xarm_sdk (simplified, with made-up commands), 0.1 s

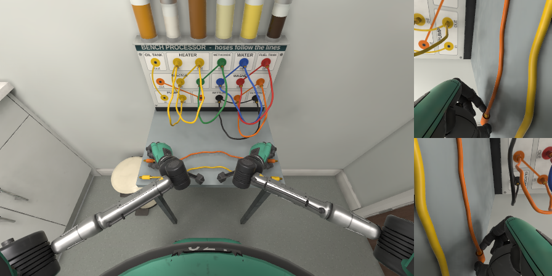R 417 -228 11, 5 -71 -70, 100 -2 9, 9, tips 11 30 124, 15 65 125, 7 44 74, -10 40 66, -21 39 60. L 417 201 11, 8 70 -71, -100 2 -9, 9, tips 10 -30 124, 15 -65 125, 6 -44 75, -10 -40 66, -22 -39 60. Base. Head 0 50. Camera 101 0 578, 60 0 -80, 0 -100 0
right.set_servo_cartesian([416.5, -227.9, 10.7, 172.9, 45.1, 84.1])
right.set_gripper_position(79)
right.move_thumb(10.8, 30.2, 123.6)
right.move_index(15.0, 64.7, 125.4)
right.move_middle(6.7, 43.7, 73.7)
right.move_ring(-9.9, 40.0, 65.9)
right.move_little(-21.0, 39.4, 59.6)
left.set_servo_cartesian([416.9, 200.5, 10.7, -173.0, 44.7, -86.4])
left.set_gripper_position(80)
left.move_thumb(10.3, -29.9, 124.0)
left.move_index(15.0, -64.5, 125.2)
left.move_middle(6.0, -43.5, 74.7)
left.move_ring(-10.1, -40.2, 66.1)
left.move_little(-21.7, -38.9, 60.0)
base.move(0.0, 0.0, 0.0)
head.move(0.1, 50.0)

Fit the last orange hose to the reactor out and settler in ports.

right.set_servo_cartesian([416.8, -228.9, 7.4, 173.2, 45.0, 84.4])
right.set_gripper_position(83)
right.move_thumb(16.8, 31.2, 124.6)
right.move_index(15.1, 62.0, 125.3)
right.move_middle(6.6, 43.8, 73.4)
right.move_ring(-9.9, 39.9, 65.8)
right.move_little(-20.7, 39.5, 59.7)
left.set_servo_cartesian([417.0, 201.8, 6.5, -173.4, 44.6, -86.6])
left.set_gripper_position(81)
left.move_thumb(17.0, -31.0, 124.7)
left.move_index(14.9, -62.4, 125.6)
left.move_middle(5.8, -43.4, 75.0)
left.move_ring(-10.2, -40.5, 66.0)
left.move_little(-21.4, -38.9, 60.0)
